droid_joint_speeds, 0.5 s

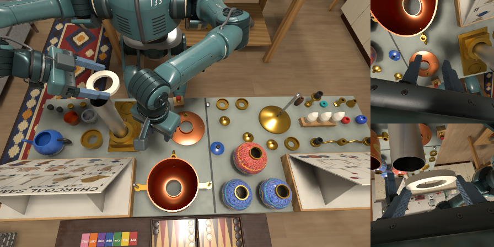R joints 112 44 -92 90 -31 76 -58, 437 -75 338, -21 74 -64, -96 -27 1, 86. L joints 111 12 -99 58 -71 98 16, 558 76 256, 1 0 -100, -50 -87 -1, 40. Torso joints 273. Base. Camera 777 129 770, -43 4 -90, 3 100 2

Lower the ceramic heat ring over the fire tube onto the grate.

[-0.06, -0.06, 0.01, -0.24, -0.01, 0.13, -0.13, 0.31, 0.00, 0.00, 0.00, 0.00, 0.00, 0.00, 0.00, 0.64, 0.000, 0.000, 0.000, 0.000]
